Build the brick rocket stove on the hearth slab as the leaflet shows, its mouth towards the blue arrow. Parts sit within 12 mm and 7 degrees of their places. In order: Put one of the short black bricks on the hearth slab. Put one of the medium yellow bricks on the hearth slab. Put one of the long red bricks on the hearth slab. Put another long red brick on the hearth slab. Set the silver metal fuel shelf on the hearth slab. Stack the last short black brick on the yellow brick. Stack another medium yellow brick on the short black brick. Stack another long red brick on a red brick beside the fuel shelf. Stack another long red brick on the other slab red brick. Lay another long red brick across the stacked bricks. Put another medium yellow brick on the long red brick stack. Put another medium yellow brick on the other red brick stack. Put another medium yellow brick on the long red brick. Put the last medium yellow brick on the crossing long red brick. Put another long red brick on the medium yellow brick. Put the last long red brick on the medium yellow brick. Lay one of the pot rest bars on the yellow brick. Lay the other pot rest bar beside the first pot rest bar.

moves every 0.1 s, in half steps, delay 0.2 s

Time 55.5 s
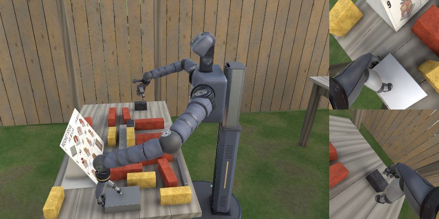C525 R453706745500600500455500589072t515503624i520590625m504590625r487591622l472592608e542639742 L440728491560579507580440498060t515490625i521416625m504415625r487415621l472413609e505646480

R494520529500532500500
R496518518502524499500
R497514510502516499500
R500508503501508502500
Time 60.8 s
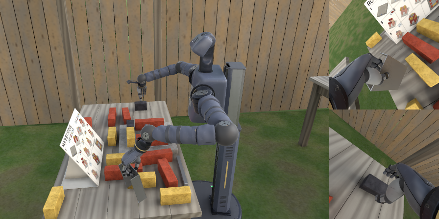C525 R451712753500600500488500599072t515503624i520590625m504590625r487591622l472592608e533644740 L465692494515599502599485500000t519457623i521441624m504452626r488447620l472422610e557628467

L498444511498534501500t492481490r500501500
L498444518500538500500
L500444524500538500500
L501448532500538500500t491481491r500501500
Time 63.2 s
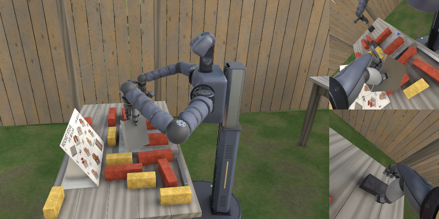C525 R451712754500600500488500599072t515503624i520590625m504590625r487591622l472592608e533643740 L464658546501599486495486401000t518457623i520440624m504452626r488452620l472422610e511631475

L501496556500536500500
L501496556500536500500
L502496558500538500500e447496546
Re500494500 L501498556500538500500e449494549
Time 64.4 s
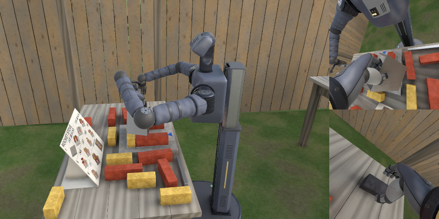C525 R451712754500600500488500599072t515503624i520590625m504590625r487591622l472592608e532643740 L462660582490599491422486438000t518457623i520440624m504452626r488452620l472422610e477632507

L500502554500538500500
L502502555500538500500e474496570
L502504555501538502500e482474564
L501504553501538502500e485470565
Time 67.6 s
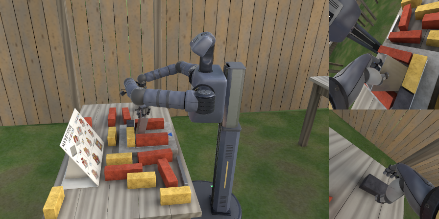C525 R451712754500600500488500599072t515503624i520590625m504590625r487591622l472592608e532643740 L461693630489599506412487546000t518457623i522440624m504452625r488452620l472422610e468633568

L541496505500492510500
L555500508500488514500e497518490
L565506508502486516500r500499500e498522487
L565510508502486516500e499510496
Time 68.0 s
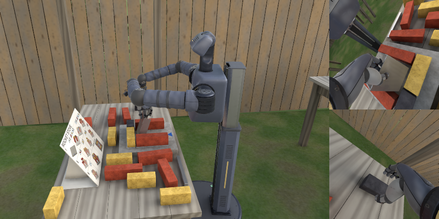C525 R451712754500600500488500599072t515503624i520590625m504590625r487591622l472592608e532643740 L466694631483598505412483544000t518457623i522441624m504452625r488453620l472422610e467633567

L541508505501490509500
Lr500501500
hold
hold
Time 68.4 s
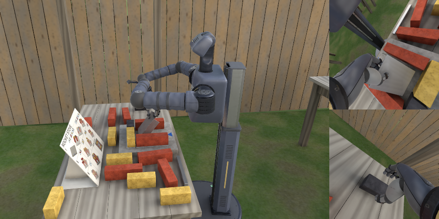C525 R451712754500600500488500599072t515503624i520590625m504590625r487591622l472592608e532643740 L477696633472596504411473536000t518457623i522440624m504451626r488452620l472422610e467636566

L510506500501496504500t495490496i500504499m501510494
L521512502501492509500t500501500i500501500m500501500r500499500e501516502
L530516503499490513500t500502500i500498500m499499500r500497500l500498500e503530505
L532520504499486516500t499503500i500497500m499498499r500496500l500497500e505534507
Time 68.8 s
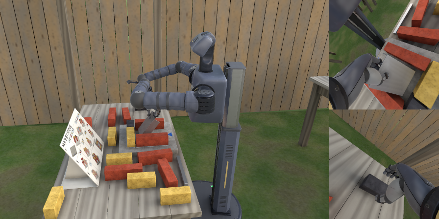C525 R451712754500600500488500599072t515503624i520590625m504590625r487591622l472592608e532643740 L478696633471596504410471534000t518457623i522440624m505450626r488453620l472422610e467636566

L535526504501484519500t499503500i500496500m500496500r500495500l500495500e505536504
L537528503502482520500t498509500i500492500m500489499r500488501l500492500e506528508
L536530502502482520500t498520501i500482500m500480498r500478501l500487498e509530516
L533534501501482522500t498523502i499476500m500479499r499476501l500485495e512540516
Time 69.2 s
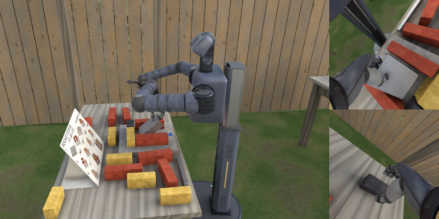C525 R451712754500600500488500599072t515503624i520590625m504590625r487591622l472592608e532643740 L484700634459591501412461525004t518460623i522436625m505447627r488449620l472419610e468643567

L530538501501482522500i498476498m500487499r500483500l500491496e514548517
L526538501501484519500i498484498m500491500r500491500l500498499e518552514
L516540501501490512500t499503500r500496500l500501500e519556506
L508542501i500505502m499497500r500498500l500502501e519556499
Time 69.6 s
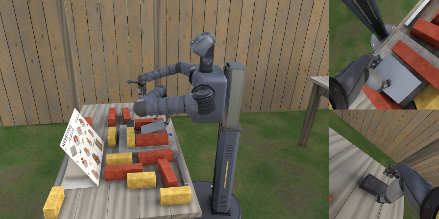C525 R451712754500600500488500599072t515503624i520590625m504590625r487591622l472592608e532643740 L491708634445583495417446513051t516482625i521409624m505425625r487424622l472405607e470651570

L500542500i501513502l500502501e520556493
L496536498i501515502l500502501e517550490
L493522497500500500500i501513501m500501500l499502500e511530492
L490508497i500509500l499503500
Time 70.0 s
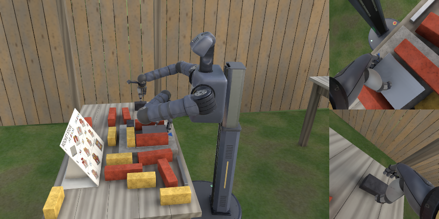C525 R451712754500600500488500599072t515503624i520590625m504590625r487591622l472592608e532643740 L493717634441580493420441509057t515485625i520408625m504419625r487419621l473408608e475663571

L492500499i500507500l499504500
L497498500l500506500
L513494501501500494500
L527488503500500490500i500502500l501504500
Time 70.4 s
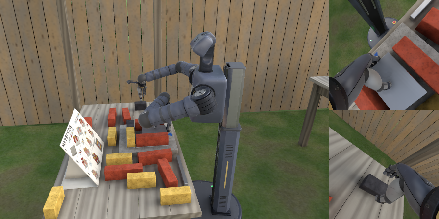C525 R451712754500600500488500599072t515503624i520590625m504590625r487591622l472592608e532643740 L492720634441580492420441509051t515485625i521419625m504420625r487419621l472412609e476667569

L535478504501500484500i500500499
L535466504503500480500i500498500e497492502
L524454503504500478500e490482497
L508444501504500478500e484468494
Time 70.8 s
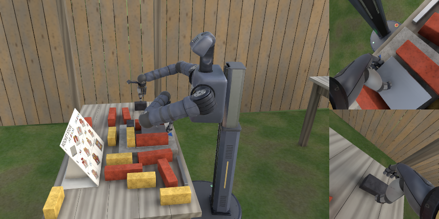C525 R451712754500600500488500599072t515503624i520590625m504590625r487591622l472592608e532643740 L496717635446584493416447509049t515485625i521423625m504420625r487419621l472418609e476667570

L500442497502500479500e480456492
L496448498500500483500e480452492
L497468500500500490500e488470497
hold
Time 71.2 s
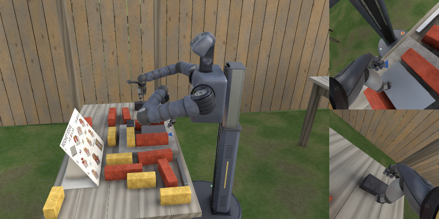C525 R451712754500600500488500599072t515503624i520590625m504590625r487591622l472592608e532643740 L500706635460592495408460508050t515485625i521421625m504420625r487419621l473418609e473661569

hold
hold
R498518501t500506500i501495500m500496500r500497500l500497501 L501492477500498497500t500505500i500496500m500496500r500496500l500496500e488476479
R498540504499500498500t500507500i501494500m500495500r500496500l500496501 L502486452501496494500t500512500i500489500m500490500r500490500l500490499e481470452
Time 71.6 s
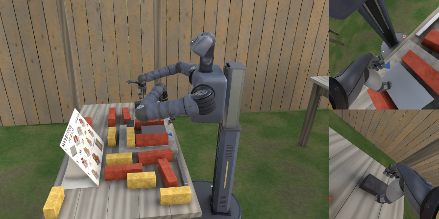C525 R451712754500600500488500599072t515503624i520590625m504590625r487591622l472592608e532643740 L500702635464593495407465508050t515485625i521421625m504420625r487419621l473418609e472657568

R498556501t500507500i500494500m500495500r500496500l500494501 L502482427501492494500t500511500e481484422
R499560498t500506500i500494500m500495500r500496500l500495500 L502482410501490492500l500494499e489498409
R502550499t500505500i500495500m500495500r500495500l500496500 L501482401502490489500
R499534498t500505500i500495500m500495500l500496500 L499484400502490489500
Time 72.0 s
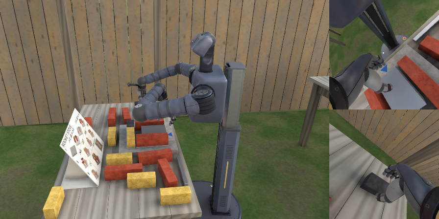C525 R451719754500600499488501599061t515509624i521584625m504586625r487588622l473587609e531645739 L500700626467594495406467505068t515494625i521412626m504412625r487411622l472409608e469653559

R500516500t500504500i500495500m500495500r500495500l500496500 L501488398500490490500
Rt500504500i500495500m500495500r500495500l500496500 L504492399500490490500
Rt500499500i500500501m500496500r500495500l500496500 L501494398500490490500
Ri500501500m500499500r500495500l500496500 L501496398502490489500
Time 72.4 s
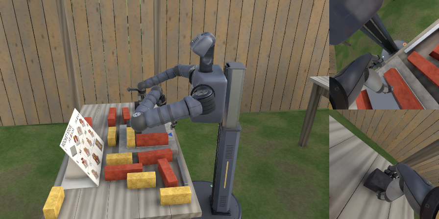C525 R451727754500600499488501599049t515515624i521579625m504580625r487582622l473582609e529648738 L501697605475597495403474497072t515497625i521410625m504410625r487410621l472407608e469654535

Rt501511499i500494499m500498500r500494500l500496500 L501502398503488490500
Rt502523496i499487498m500495499 L501504398501488492500
Rt502532492i499483497m500492498r500495499l500498500 L501508398500490490500
Rr500494499 L501510398503490490500
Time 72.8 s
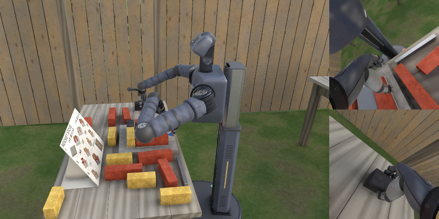C525 R451727754500600499488501599048t515515624i521578625m504578625r487577622l473577609e529648738 L502696583482598495402482489072t515497625i521410625m504410625r487410621l472407608e479654509

Rt502531492i500482497m501490498 L501516398503490490500e597472398
Ri500482496l500498500 L501520398501490492500
Rt501531492 L501526401501490492500
Rm500491498 L500530404503490490500
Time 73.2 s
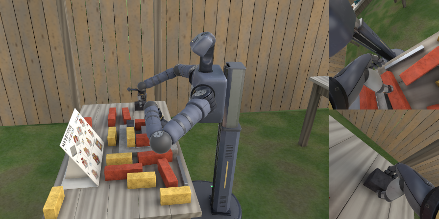C525 R451727754500600499487501599044t516517624i521577625m504577625r487576622l472576609e529648738 L502698561490599497402489481072t515497625i521410625m504410625r487410621l472407608e498650485

L501536413503490490500
L501540426501492492500
L500538448501494494500
L499532471500496497500
